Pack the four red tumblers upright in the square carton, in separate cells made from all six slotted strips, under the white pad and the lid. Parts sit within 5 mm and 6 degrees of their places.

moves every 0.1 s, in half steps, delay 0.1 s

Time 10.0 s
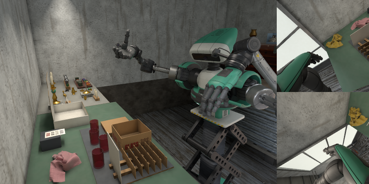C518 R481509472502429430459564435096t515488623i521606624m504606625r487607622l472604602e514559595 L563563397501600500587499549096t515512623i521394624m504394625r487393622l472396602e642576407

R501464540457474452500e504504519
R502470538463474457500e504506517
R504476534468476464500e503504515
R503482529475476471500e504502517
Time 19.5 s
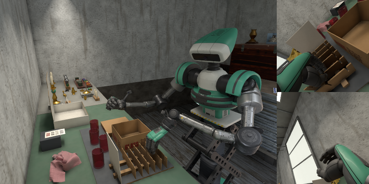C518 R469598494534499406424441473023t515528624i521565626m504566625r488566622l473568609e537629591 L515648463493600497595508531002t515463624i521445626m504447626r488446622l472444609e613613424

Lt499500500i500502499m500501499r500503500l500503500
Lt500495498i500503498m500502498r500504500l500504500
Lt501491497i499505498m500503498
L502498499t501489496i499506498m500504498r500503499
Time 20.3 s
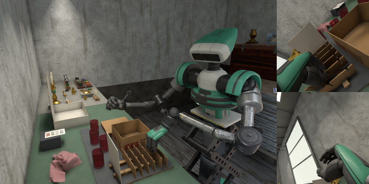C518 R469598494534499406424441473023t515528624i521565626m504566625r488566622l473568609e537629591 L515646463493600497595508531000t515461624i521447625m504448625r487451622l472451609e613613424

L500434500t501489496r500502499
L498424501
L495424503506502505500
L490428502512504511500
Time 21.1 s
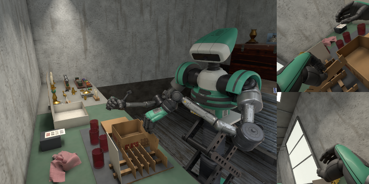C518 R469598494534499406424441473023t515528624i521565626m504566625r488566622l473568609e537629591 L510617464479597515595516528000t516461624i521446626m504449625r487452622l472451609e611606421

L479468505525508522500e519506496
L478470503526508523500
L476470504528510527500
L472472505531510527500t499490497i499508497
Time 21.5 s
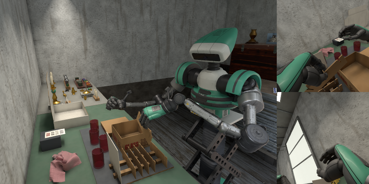C518 R469598494534499406424441473023t515528624i521565626m504566625r488566622l473568609e537629591 L506611466468589532593525526000t516461624i521446626m504449625r487452622l472451609e614608420

L470474506533512530500
L467474508536512531500
L465476510538514534500
L462476509540514536500
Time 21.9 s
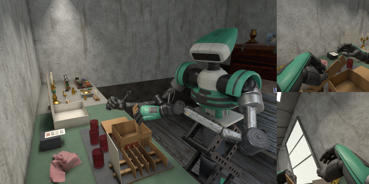C518 R469598494534499406424441473023t515528624i521565626m504566625r488566622l473568609e537629591 L498603468453567558588539526000t515461624i521447626m504449625r487452622l472451609e617613422

L464480508538512534500
L469482507535510529500
L470484509532510529500m500502500
L468484510532510529500
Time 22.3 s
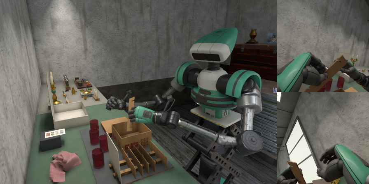C518 R469598494534499406424441473023t515528624i521565626m504566625r488566622l473568609e537629591 L491598471448539575581550530000t515461624i521447626m504449625r487452622l472451609e615618427

L468484510532510529500
L468484510531510527500
L475488510526508523500
L481490508520506518500
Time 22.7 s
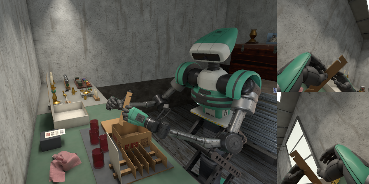C518 R469598494534499406424441473023t515528624i521565626m504566625r488566622l473568609e537629591 L483593473449506586572558538000t515461624i521447626m503449626r487452622l472451609e605629446

L491494504510504510500
hold
hold
hold
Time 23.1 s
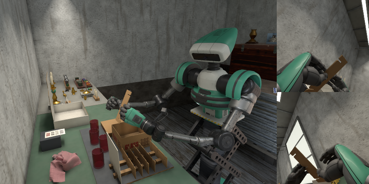C518 R469598494534499406424441473023t515528624i521565626m504566625r488566622l473568609e537629591 L481592474451497587569560541000t515461624i521447626m503449626r487452622l472451609e600631455

R506502491499498496500
R513504481501496492500
R518504470503496491500
R519502467501496492500
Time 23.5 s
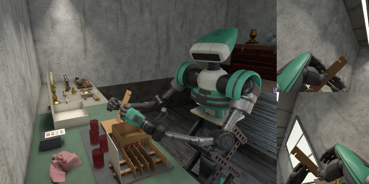C518 R470599492536498407423443472023t515528624i521565626m504566625r488566622l473568609e538629590 L481592474451497587569560541000t515461624i521447626m503449626r487452622l472451609e600631455

R515500470
R510500479
R505500489
hold
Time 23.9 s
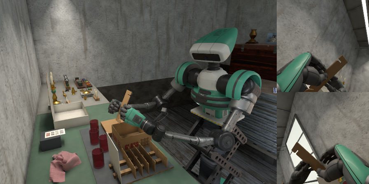C518 R473599486537497407421446470023t515528624i521565626m504566625r488566622l473568609e538630588 L481592474451497587569560541000t515461624i521447626m503449626r487452622l472451609e600631454

hold
Rt500505500i500494500m500495500r500495500l500495500
hold
Rt500505500i500493500m500494500r500495500l500495500
Rt500504500i500493500m500494500r500495500l500495500
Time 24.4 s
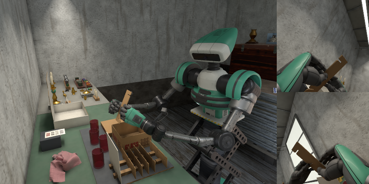C518 R473599485537497407421446470014t515532624i521560626m504561626r488562622l473564609e538630588 L481592474451497587569560541000t515461624i521447626m503449626r487452622l472451609e600631454

Rt500504500i500493500m500494500r500495500l500495500
Rt500504500i500493499m500494500r500494500l500495500
Rt500504500i500495499m500494500r500494500l500495500
Ri500498500r500495500l500495500
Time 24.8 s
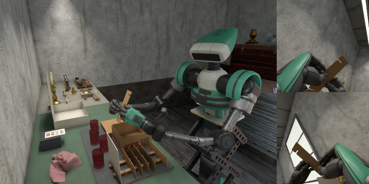C518 R473599485537497407421446470003t515536625i521553626m504554626r488555622l472558609e538630588 L481592474451497587569560541000t515461624i521447626m504449626r487452622l472451609e600631454

Rt500504499i500496499m500500499r500493500l500492500
Rt500508497i499493497m500500498
Rt501511495i499492496m500499498
Rt501511496i499493497r500497499
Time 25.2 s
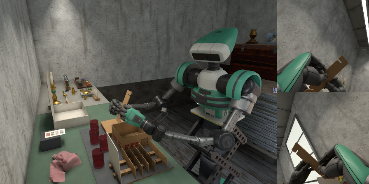C518 R473599485537497407421446470000t515537625i521552626m504552625r487549622l472550610e538630588 L481592474451497587569560541000t515461624i521447626m503449626r487452622l472451609e600631454

Rt501511496i499492497m500498499
Rm500498500
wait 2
Rt500509498i500493498r501498499 Lt499495498i500504498m500501499r500501500
Rt500507498i500494498m500500499 Lt500499500i500501500m500500501r500499500
Rt500506498m500501500 Lt500501500i500499500m500499500l500499500
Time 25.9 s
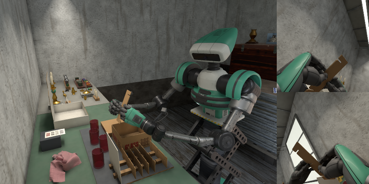C518 R473599485537497407421446470000t515538624i520552626m504551624r487548622l472549609e538630588 L481592474451497587569560541000t515461624i521446626m504449626r487452622l472451609e600631454

Rt500506498i500495498 Lt500502500i500498500m500498500r500498500l500498500
Rr500499499 Lt500502500i500498500m500497500r500497500l500497500
Rt500505499 Lt500503500i500497500m500497500r500497500l500496500
Lt500506500i500494500m500490500r500489500l500490500
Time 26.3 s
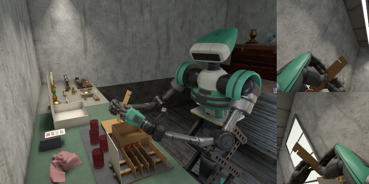C518 R473599485537497407421446470000t515537624i521552626m504552624r487548622l472549609e538630588 L481592474451497587569560541003t515464624i521444626m503447626r487450622l472449609e600631454

Lm500492499r500489500l500488500
Ri500496499 Lt500502500l500492500
Ll500495500
R497498507 L504498492
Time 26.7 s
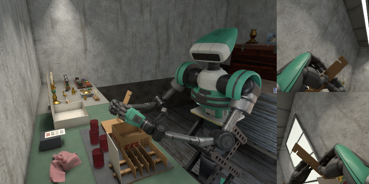C518 R473599485537497407421446470000t515537625i521552626m504552624r487548622l472549609e538630588 L481592474451497587569560541015t515469624i521438626m503438625r487439622l472437609e600631454

R493500517501500502500 L514500478
R494502523506496505500 L522506468495498496500m501500500
R499502523513490515500 L524512468488494489500
R504504519521482527500 L523520474478492479500
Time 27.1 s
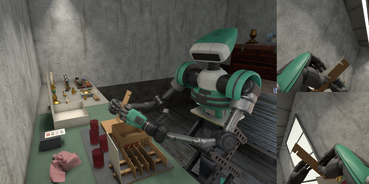C518 R472600488538500408423445468000t515537625i522552626m504552624r487548622l472549609e537629590 L484593470451499587570560540015t515468624i521438626m504438625r487438622l472435609e603631452

R509508513527478535500 L522528480468490471500
R512508511529476538500 L520532483463488467500e550444394
R513508508528478537500 L518534487464488469500e542428400
R513506508527478535500 L518534490464488469500e533424418
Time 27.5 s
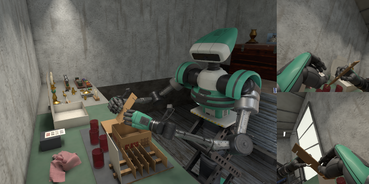C518 R474602492548526417443437447000t515537625i522552626m504552624r487548622l472549609e530621592 L488600465447527580578554533015t515468624i521438626m504438625r487438622l472435609e613624434

R515506507526478533500 L519534492463488467500
R515506507526480533500 L519536489462486466500
R513508505526480533500e474460501 L516540489460486464500
R513508505526480533500 L515542490460486464500
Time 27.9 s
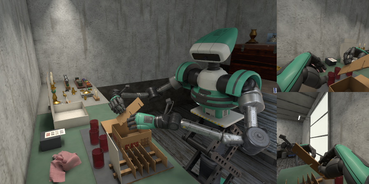C518 R477605494550554432469438428000t515537625i522552626m504552624r487548622l472549609e523613592 L492609462451560563586543527015t515468624i521438626m504438625r487438622l472435609e618611421

R513508505526480533500 L513542491462486466500
R516506506526478533500 L513540491464486469500
R518508505525478532500 L511540492468488471500
R518508505525480532500 L509540496470490475500
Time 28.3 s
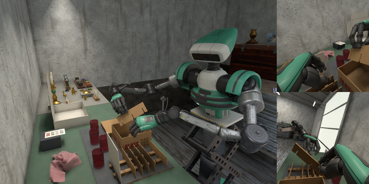C518 R480608496543577453495449414000t515537625i522552626m504552624r487548622l472549609e519605592 L496619459463585538592528526015t515468624i521438626m504438625r487438622l472435609e614607420

R518508505526480533500 L508540497474492477500
R518508505526480533500 L507542495474492477500
R518510505526480533500 L508550494472490473500
R518510505526478533500 L507550495470490475500
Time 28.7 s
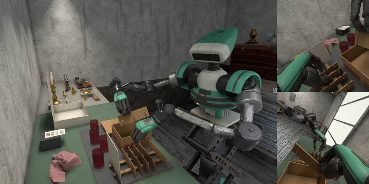C518 R483611498528592474519468407000t515537625i522552626m504552624r487548622l472549609e516600590 L498629457478596517594517528015t515468624i521438626m504438625r487438622l472435609e608606422

R518512505526478533500 L507542495475492478500
R517510503522482528500 L503526498484496487500e479492508
R515508504519486523500 L503512500494498495500
R511504502511490516500
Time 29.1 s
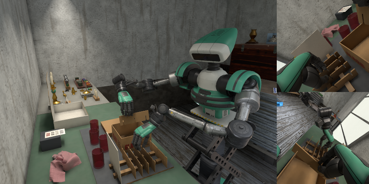C518 R486614500508600495538493408000t515537625i522552626m504552624r487548622l472549609e514595588 L500638456492600498595508531015t515468624i521438626m504438625r487438622l472435609e602605425

hold
hold
L500500500
hold
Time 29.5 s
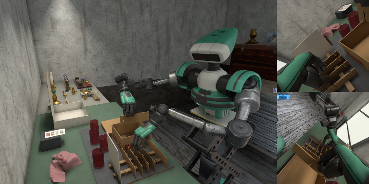C518 R487615500500600501542500409000t515537625i522552626m504552624r487548622l472549609e514594587 L500638456493600498595508532015t515468624i521438626m504438625r487438622l472435609e602605424

hold
hold
R502498499
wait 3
L500524500499502498500
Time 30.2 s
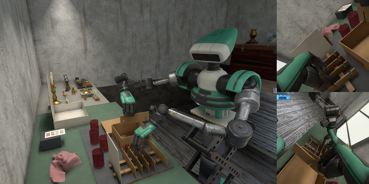C518 R487615500501600500542500409000t515537625i522552626m504552624r487548622l472549609e514594587 L500638456493600498595508532015t515468624i521438626m504438625r487438622l472435609e602605424

L498546501
L498550501
Rt501506498i499495498 L500538500
L500522500
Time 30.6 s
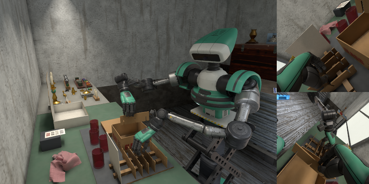C518 R487615500501600500542500409000t515537625i522552626m504552624r487548622l472549609e514594587 L499646456494600497595507531015t515468624i521438626m504438625r487438622l472435609e603607426

L501506502
hold
Lt500497500i500504500m500503500r500503500l501504500
Lt500495500i500507500m500505500r500505500l501506500
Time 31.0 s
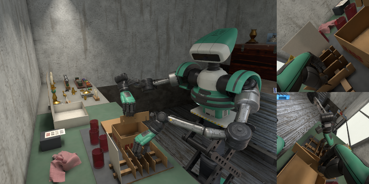C518 R487615500501600500542500409000t516537624i521552626m504552624r487548622l472549609e514594587 L500649456493600497595507531015t515468624i521438626m504438625r487438622l472435609e603608426

Lr500505500l500506500
Lt500495500i500507499m500505500r500506500l500506500
Lt500496500i500506499m500505500r500506500l500506500
Lt500496500i500502500m500505500r500505500l500505500
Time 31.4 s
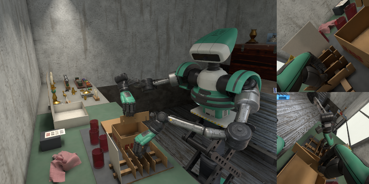C518 R487615500501600500542500409000t516537624i521552626m504552624r487548622l472549609e514594587 L500649456493600497595507531005t515464624i521444626m504443625r487443622l472441609e603609426

Lt500499500m499500500r500504500l500504500
Lt500496498i500504498m500500499r500504500l500504500
L500498500
L500488500t500494498i500506498m500502499r501504499l500503500
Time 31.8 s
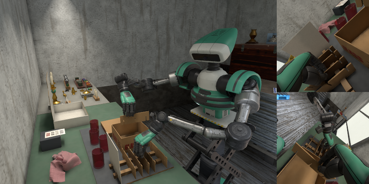C518 R487615500501600500542500409000t516537624i521552626m504552624r487548622l472549609e514594587 L500649456493600497595507531001t515462625i521446626m504446625r487449622l472448610e603608426

L500474500m500501500r501502499
L500452500i499505499
L500434500
L498414497e488464489
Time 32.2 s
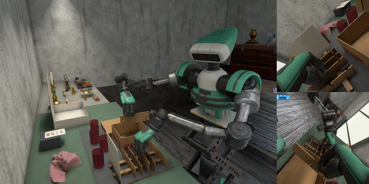C518 R487615500501600500542500409000t516537624i521552626m504552624r487548622l472549609e514594587 L499643456493600497595507531000t515462624i522447626m504447625r488451622l472451610e602607425

R502500496 L496404491503500500500e486458488
R508502480500498500500 L492404474508500504500e495462486
R516506457500496500500 L487410458515500507500e504470485
R524508432498492501500 L483414444518500512500e507472485
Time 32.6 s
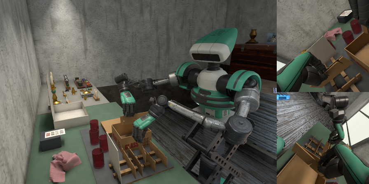C518 R488615498501600500543500410000t516537624i521552626m504552624r487548622l472549609e514594586 L498624453492600500595508531000t515462624i521447626m504446625r488452621l472451610e600599423

R531510415498490501500 L481416438519500513500
R535510410498490501500 L481416438520500511500
R535512410498492501500 L481416438520500511500
R534516408497492502500e507492427 L480416440519500513500
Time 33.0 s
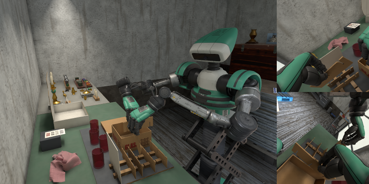C518 R494617482501600500549499413000t516537624i521552626m504552624r487548622l472549609e513595572 L494606441484598514594511532000t515462624i521447626m504446625r488452621l472451610e601593420

R533520411497492502500 L482418442519500513500t501495499m500502499
R530532421498494501500 L485432450515500511500
R525542431 L488450462510500508500
R519544447 L492474481505500504500
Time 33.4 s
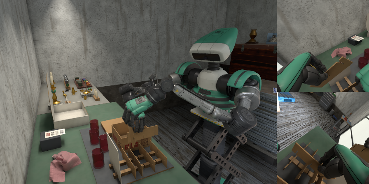C518 R500622463500600499553499415000t516537624i521552626m504552624r487548622l472549609e516594556 L489589429476593527593514534000t515462625i521447626m504446625r488452621l472451610e599587420

R514538464498500501500 L498490497
R507522483
R503506493
hold
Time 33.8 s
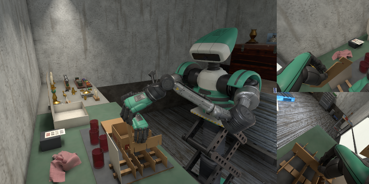C518 R503630454500600499554499416000t516537624i521552626m504552624r487548622l472549609e519595549 L488586427475592529593515534000t515462625i521447626m504446625r488452621l472451610e598586421

hold
hold
R501500502 L500498500
R502504503498498504500
R503512505495498506500
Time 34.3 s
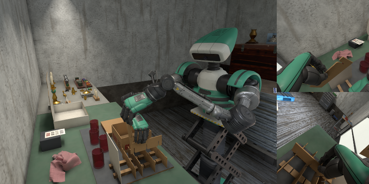C518 R503630454499600498554499416000t516537624i521552626m504552624r487548622l472549609e519596549 L488586427475592529593515534000t515462625i521447626m504446625r488452621l472451610e598586420

R503524505495498506500
R501538502
R500544500498500501500
R500540500
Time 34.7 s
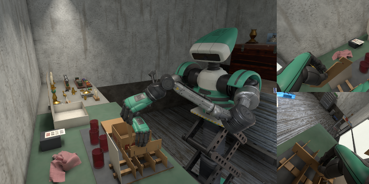C518 R503636455496600495555498416000t516537624i521552626m504552624r487548622l472549609e519599552 L488585427475592529593515534000t515462625i521447626m504446625r488452621l472451610e598586421

R500532500t499505498
R500524500
R500524500502500499500
R497526500504500495500
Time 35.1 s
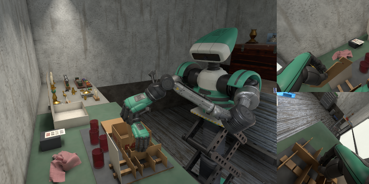C518 R503642454496600495555498416000t515537624i521552626m504552624r487548622l472549609e520602552 L488585427475592529593515534000t515462625i521447626m504446625r488452621l472451610e598586421

R496528498503500493500
R496524498
R500518500t500503499i500498499r500499500
Rt501500500i500501500r500499500
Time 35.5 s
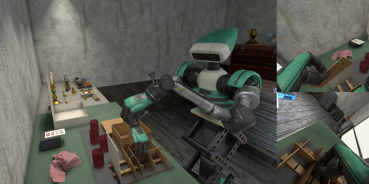C518 R503649454499600496555497416000t515537624i521551626m504552624r487548622l472549609e522603550 L488586427475592529593515534000t515462625i521447626m504446625r488452621l472451610e598586421

Rt500499500m500501500r500501500l500501500
Rt500498500i500502500m500502500r500502500l500502500
Rt500498500i500502500m500503500r500504500l500503500
R500500500t500497500i500503500m500504500l500504500
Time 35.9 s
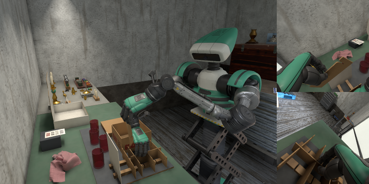C518 R503649454499600496555497416003t516535624i521553626m504553624r487549622l472550609e522604550 L488585427475592529593515534000t515462625i521447626m504446625r488452621l472451610e598586421

Rt500497500i500508500m500506500r500508500l500507500
Rt500499500i500507500m500506501r501508499l500509500
Rr501508500l500506500
Ri500501500l500506500
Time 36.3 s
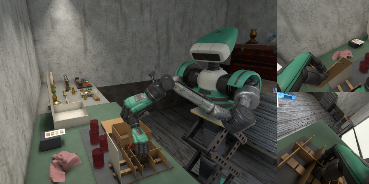C518 R503649454499600496555497416013t515532624i521561626m504560625r487558621l472559609e522604550 L488585427475592529593515534000t515462625i521447626m504446625r488452621l472451610e598586421

hold
hold
R500476500
R498450504499500498500e485478506
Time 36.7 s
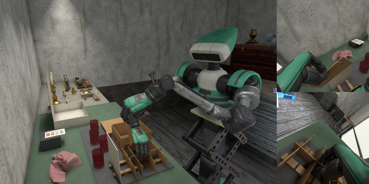C518 R503649454499600496555497416013t516533624i521561626m504560625r488561622l472563609e522604550 L488585427475592529593515534000t515462625i521447626m504446625r488452621l472451610e598586421

R482432520494506492500
R466428538491510484500 L500500503501500502500
R453430555485514479500 L497502517509502509500
R445438565482516474500t499497500i500503500m500503500r500503500l500503500 L496506532517506517500
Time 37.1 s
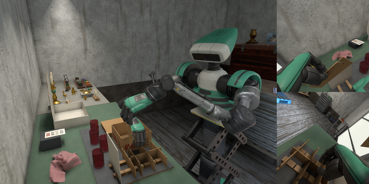C518 R499634459506599491550489414013t516533624i521561626m504561625r488561622l472563609e518600554 L488585428474592530593516534000t515462625i521447626m504446625r488452621l472451610e598586420

R442442570479518470500t499496500i500504500m500505500r500505500l500505500 L494510548527510528500
R442442570481518469500 L492512559532514536500e531566503
R442440567482516471500t500498500 L493516566537514540500e530572511
R442442567481516472500 L491516567537514540500
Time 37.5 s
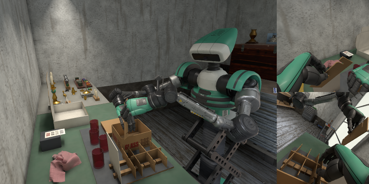C518 R487621473524594474534467412021t515529624i521564626m504565625r488566622l472568609e516601567 L486587439459576550591529531000t515462625i521447626m504446625r488452621l472451610e602596421

R443442569481518472500 L491516567537516540500
R443446569482518471500 L490518570537516540500
R447448561481518472500 L488518570537514540500
R456456553481516472500e498496528 L488518570537514540500
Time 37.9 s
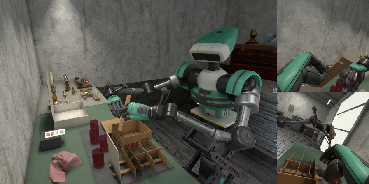C518 R476610486537584459516451414022t515529624i521565626m504565625r488566622l472568609e515601575 L484589453449549570584543532000t515462625i521447626m504446625r488452621l472451610e606613427

R465466544482516471500 L488518570538514537500
R469470536479518470500 L486518568538514537500
R477478526477522467500 L488514560530512533500e470544601
R484484519475522464500 L492512545522508524500e478522569
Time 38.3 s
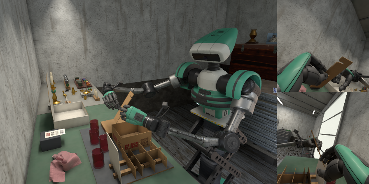C518 R468600496547565440490436424022t515529624i521565626m504565625r488566622l472568609e516602580 L481592469449508585573556539000t515462625i521447626m504446625r488452621l472451610e602628447

R492490510474524462500 L497504524512504514500e488508535
R498496501473524461500
R504502495473524461500
R506506491474524459500 L500500500
